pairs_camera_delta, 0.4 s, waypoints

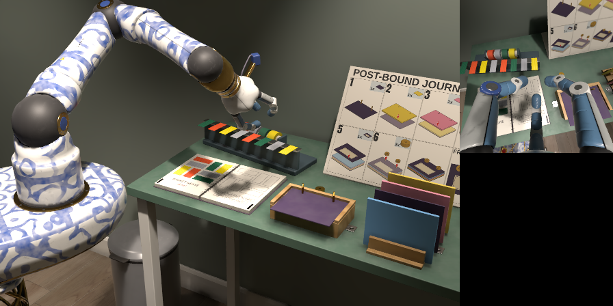R 74 -94 1443, 49 36 79, 40 71 -57, 32, tips 0 -24 146, 21 12 147, -21 12 147. Base. Camera 762, -1 -90 -43

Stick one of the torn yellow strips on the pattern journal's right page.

position x=+42 y=+82 z=+107 rotation rx=-1.7 ry=-1.2 rz=-1.5 grip=+1 thumb thumb_x=+0 thumb_y=+0 thumb_z=+0 index index_x=+0 index_y=+0 index_z=+0 middle middle_x=+0 middle_y=+0 middle_z=+0
